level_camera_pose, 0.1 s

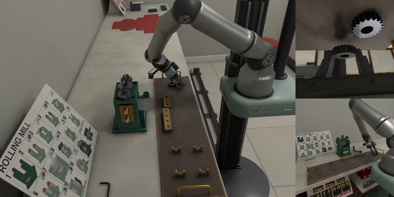R 131 667 1128, 63 76 12, -18 0 98, 41. Base. Camera 718, -4 56 83, 100 7 0
R533667532563576512482500598041 B500500500

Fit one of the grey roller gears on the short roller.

R528661521555584501498500600030
